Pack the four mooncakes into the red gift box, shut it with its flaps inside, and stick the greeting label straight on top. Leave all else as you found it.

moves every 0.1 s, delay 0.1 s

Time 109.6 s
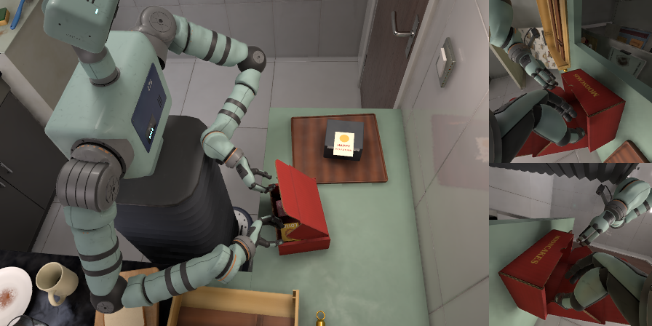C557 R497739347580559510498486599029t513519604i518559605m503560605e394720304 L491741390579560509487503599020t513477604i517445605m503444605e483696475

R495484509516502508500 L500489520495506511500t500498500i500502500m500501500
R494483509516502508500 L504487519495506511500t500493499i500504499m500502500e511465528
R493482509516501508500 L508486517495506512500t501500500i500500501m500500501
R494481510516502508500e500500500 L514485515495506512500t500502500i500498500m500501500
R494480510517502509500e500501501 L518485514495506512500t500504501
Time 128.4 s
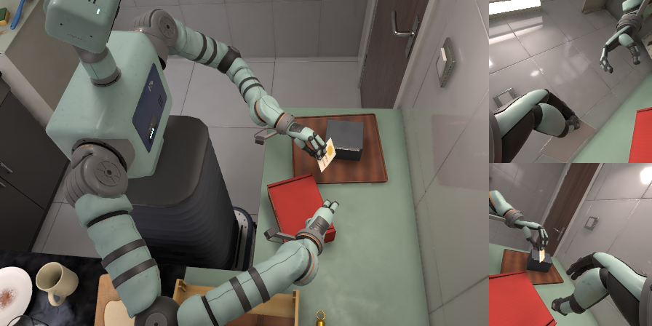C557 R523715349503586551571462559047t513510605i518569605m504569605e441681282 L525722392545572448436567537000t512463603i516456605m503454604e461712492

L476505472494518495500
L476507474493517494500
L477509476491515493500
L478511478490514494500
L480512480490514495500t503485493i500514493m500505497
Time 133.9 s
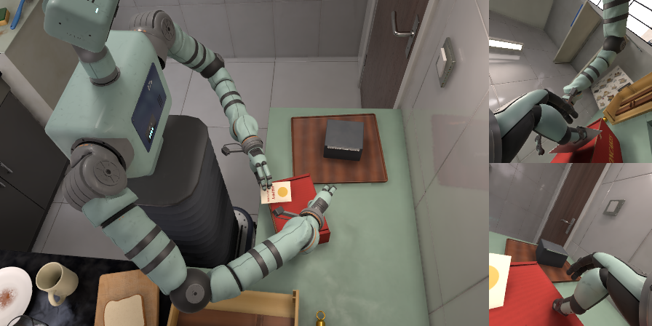C557 R527742374503586551571463559046t512510604i518569605m504569605e450698300 L488735383520562424464576553020t515480606i518447606m504447605e445720495

Rt497498500 L498497501t499495499
Lt499496499
Rt497497500 Lt499497499
hold
Rt498497500 Lt499498500
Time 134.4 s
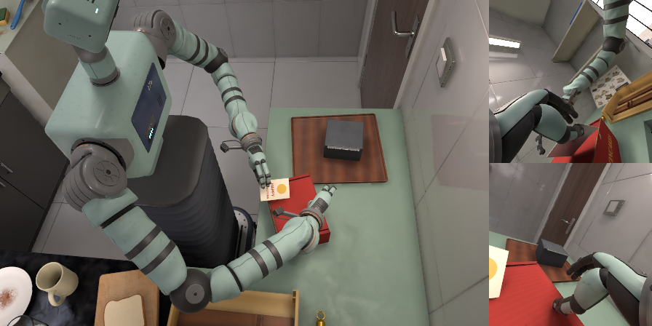C557 R527743374503586551571463559046t512511604i518569605m504569605e450698300 L488734383519564425463575555014t513474604i518447606m504447605e448717498

L500499500t499499500
hold
Rt498496500
hold
hold
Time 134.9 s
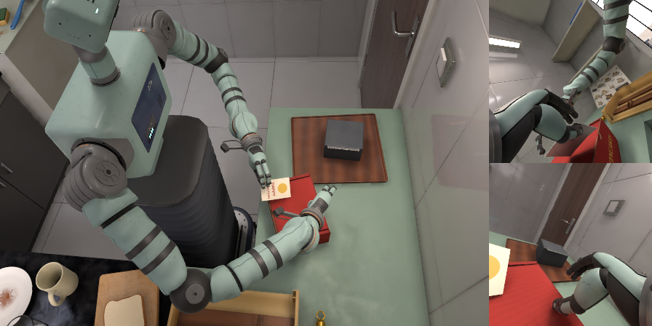C557 R527743374503586551571463559046t512511604i518569605m504569605e450698300 L488734383519564425463575555013t512473604i518447606m504447605e448717497

R500491498t499496500 L502495498t500497500i499505500m500503500
R501483494 L504491495t500495500i499507500m500505500
R504479485t501500500 L507491493499500499500i500507499m500505500
R505479477t502502500 L509492491497500499500t500496500i500508499m500505500
R505481478 L511496489495500498500t500496500m500505500
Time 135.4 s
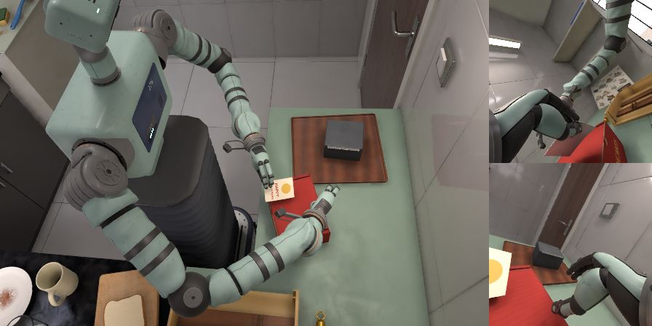C557 R529736369503586551571463559049t511508604i518569605m504569605e450695297 L491731381519563424464576554003t512469604i518454606m504452605e451716496

R504486484t501502500e501490494 L513499488494500498500t500496500m500505500
R502492491e502493497 L513500489494500498500t500498500m500503500
Re501499500 L513500489494500497500t501491496i499506497m500502498
L513501488494500497500t502482492i499512494m500504496
L513501488494500498500t503476488i498516492m500507495
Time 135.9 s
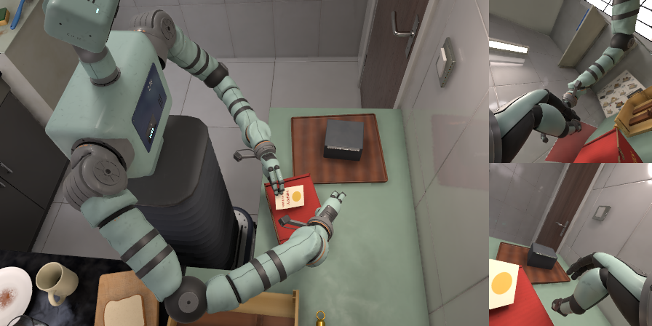C557 R531732363503586551571462559047t512510604i518569605m504569605e450691294 L499731374521553418468583545000t512467604i518457605m504455605e448722486

L511500491495500499500t503478489
L507500494496500499500
L503499497i497514493
hold
R499498501
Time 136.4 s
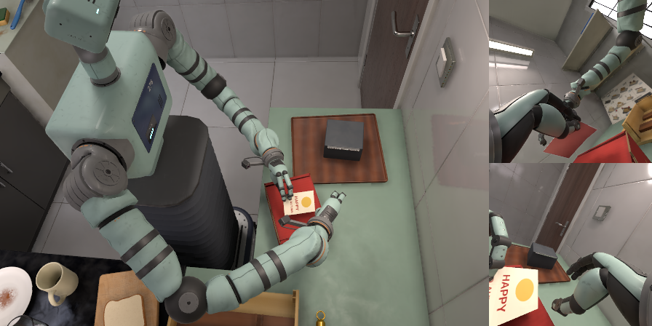C557 R531732363503586551571462559047t512510604i518569605m504569605e450691294 L503732370522547415469587540000t512465603i518458605m503456605e446726476

hold
hold
hold
L497505500500497499500
L495511500500495499500
L494514501500495500500
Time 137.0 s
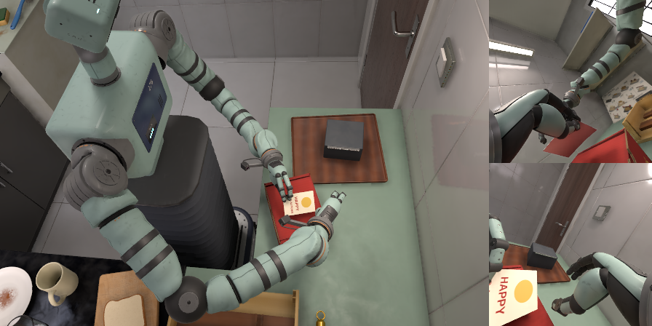C557 R531732363503586551571462559047t512510604i518569605m504569605e450691294 L503734370525547415469587539000t512465603i518458605m503456605e444727475

R497499502 L495515503
R493503508 L495515505500499500500
R487508514500501500500 L496514507
R482512520500502500500 L496513507
R480514522500503500500 L497511506
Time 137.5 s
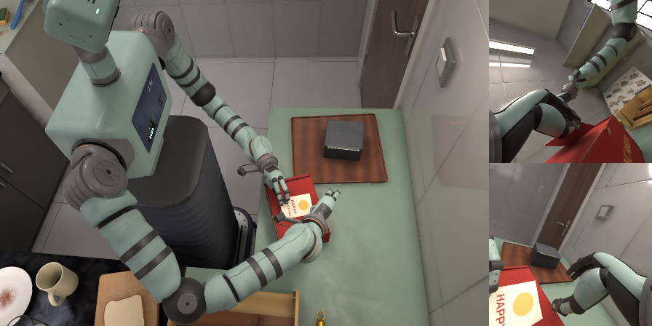C557 R527735367503586551572463559047t512510604i518569605m504569605e449692294 L501742372528547416467587538000t512465603i518458605m503456605e436730472

R485514517 L498506503
R491512509500501500500
R496511504500501500500
R499510502
R499505501
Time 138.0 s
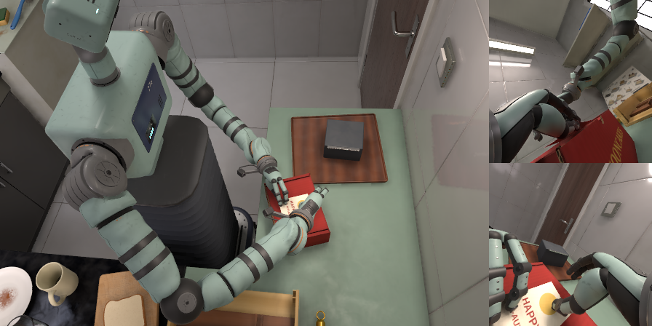C557 R522743372505586551574462556046t513510604i518569605m504569605e447696295 L500745373528547416467587538000t512465603i518458605m503456604e435730472

hold
R499501501 L499499501
hold
Rt499497500 Lt504479490i498515492
Rt498497500
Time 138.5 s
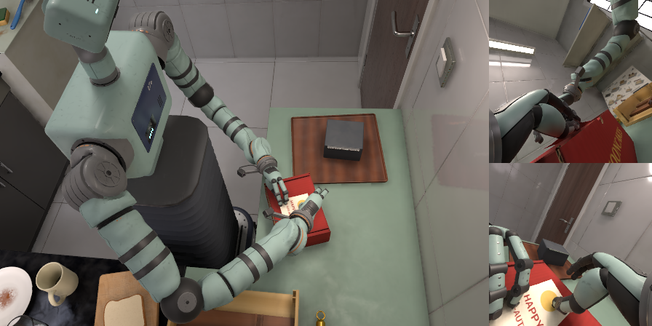C557 R522743372505586551574463556044t514512604i518569605m504569605e447696295 L500745373528547416467587538000t512465603i518458605m503456604e435730472

Rt498496500 L499498501
L499498502
hold
Rt497495500
hold
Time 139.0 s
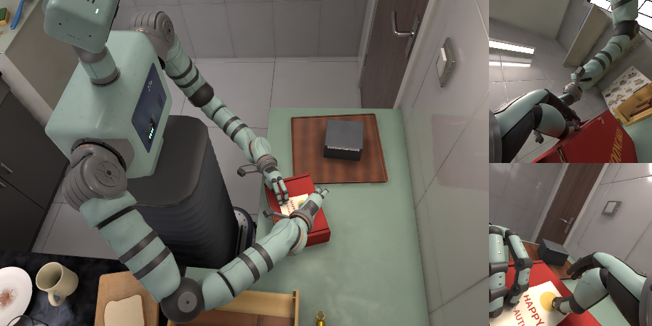C557 R522743372505586551574463556045t514512604i518569605m504569605e447696295 L500745373528547416467587538000t511465604i517459605m503456604e435730472

hold
L499498500t503489496i499508497m501504499
Rt497495500 L499497500t499500500i500501500m500501500
L499496500t500501500i500499500m500499500
Rt496494500 L499495500t500501500i500498500m500498500
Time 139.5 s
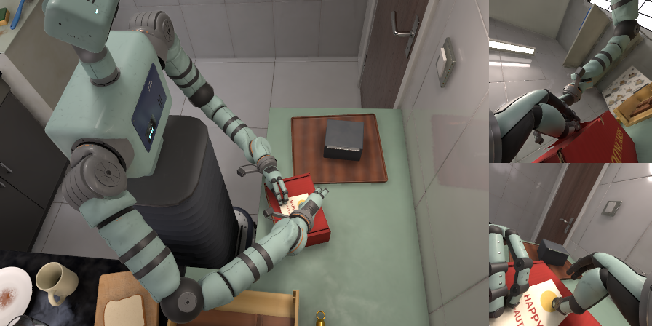C557 R522743372505586551574463556045t513511604i518569605m504569605e447696295 L500744373528547416467587538000t511467604i517458605m503455605e435730472

L499496499t500502500i500498500m500497500
L500496499t501502500i500497500m500497500
R499501500 Lt501508500i500492500m500494500
Rt496493500 Lt502509500i500492500
Lt502509500i500493500m500496500
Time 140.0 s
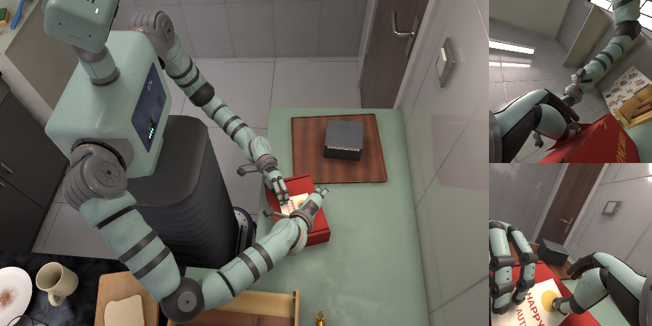C557 R522743372505586551574463556045t513511604i518569605m504569605e447696295 L500743373528547416467587538010t511473604i517451605m503449605e435730472

Lt503506500
hold
L497499501t504502500m501499500
L493499502
Rt495494500 L490499504t504501500
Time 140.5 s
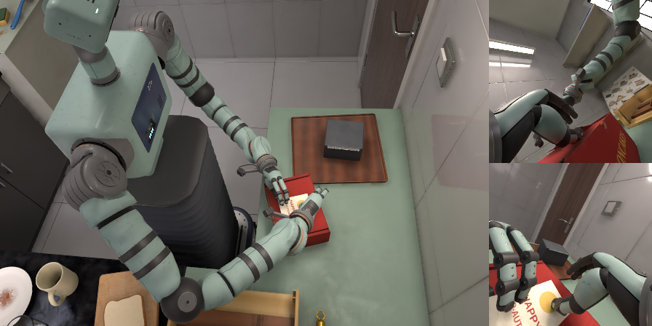C557 R522743372505586551574463556048t515509604i518569605m504569605e447696295 L499743373528547416467587538018t512477604i517447605m504447605e435730473

Rt493495500 L490499504t504500501
L492499503
Rt491498500
Rt491498500 L499499501t499497500
Rt491498499 Lt498497500
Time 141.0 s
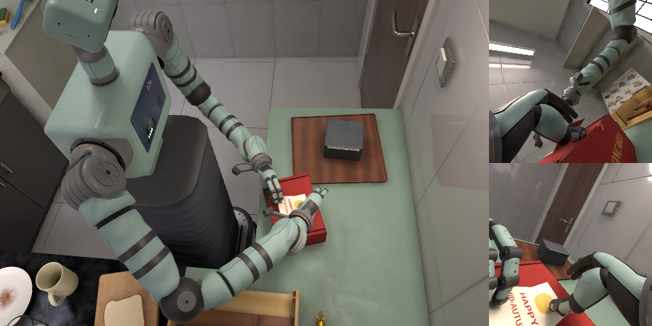C557 R521742372505586551574463556049t515508605i518569605m504569605e447696295 L496743374528547416467587538018t515477605i517447605m504447605e432730474

Rt491498499
Rt492497499
hold
Lt499500500
L497498501
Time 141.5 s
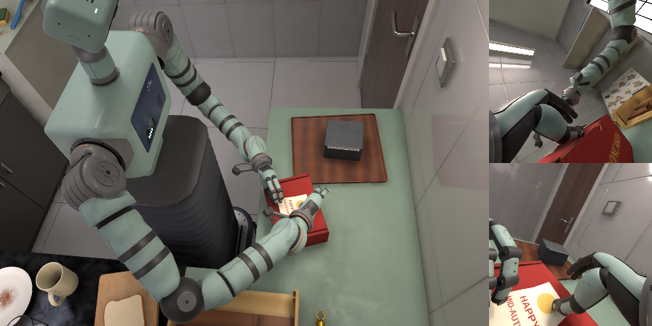C557 R521742372505586551574463556046t512510605i518569605m504569605e447696295 L496743374528547416467587538015t513475605i517447605m504447605e432730474

R500501500 L491498503
R500500500 L486495508501500501500
L484488515504501502500
Rt496496499 L484482521507502503500
L488478525510502503500
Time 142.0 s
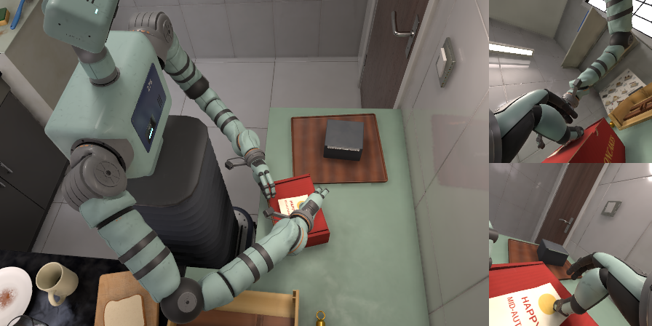C557 R522742372505586551574463556046t510510605i518569605m504569605e447695295 L490740378526551418466584542015t513475605i517447605m504447605e430729481

Rt498496500 L491478525510502504500
L493483520508502504500
Rt499497500 L496489512505501502500
Rt500497500 L498495505
Rt500497500
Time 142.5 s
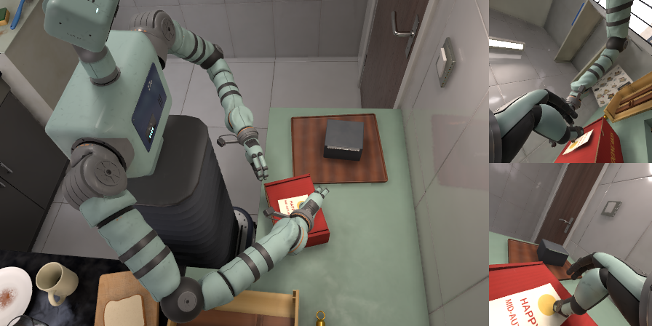C557 R522742372505586551574463556047t510510604i518569605m504569605e447695294 L486732389521564426462575554015t513475605i517447605m504447605e444716502

Rt501497500 L499498500500501500500
hold
Rt501497500 L499499500
Rt502497500
hold
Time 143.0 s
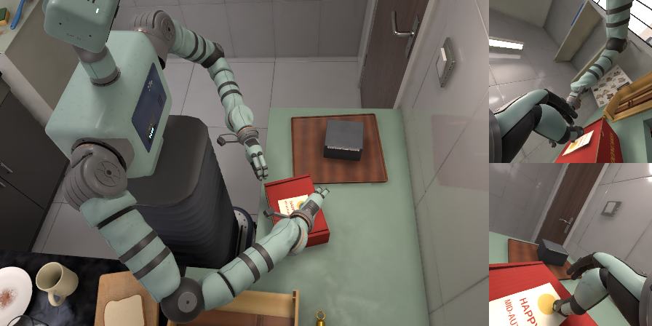C557 R522742372505586551574463556047t511510604i518569605m504569605e447696294 L486732388520564426462575554015t513475605i517447605m504447605e445716502

L499499499
Rt502497500
hold
hold
Rt501498501
